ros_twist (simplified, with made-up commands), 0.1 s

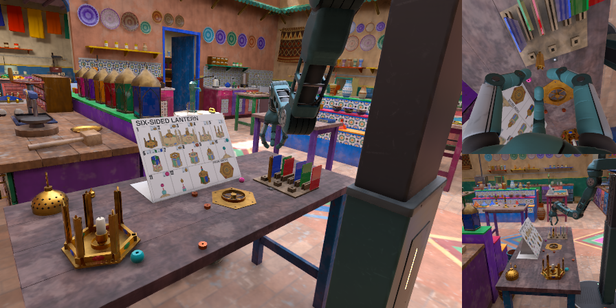R 449 -297 179, 0 0 -100, -65 76 0, 32, tips 0 -24 152, 21 12 152, -21 12 152. Base. Camera -268 599 466, 70 -65 -29, -66 -75 6

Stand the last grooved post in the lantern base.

twist: {linear: {x: -0.007, y: -0.012, z: -0.053}, angular: {x: -0.01, y: 0.09, z: -0.09}}
gripper: {position: 0.032}
thumb: {thumb_x: 0.000, thumb_y: 0.000, thumb_z: 0.000}
index: {index_x: 0.000, index_y: 0.000, index_z: 0.000}
middle: {middle_x: 0.000, middle_y: 0.000, middle_z: 0.000}
cmd_vel: {linear: {x: 0.000, y: 0.000}, angular: {z: 0.00}}
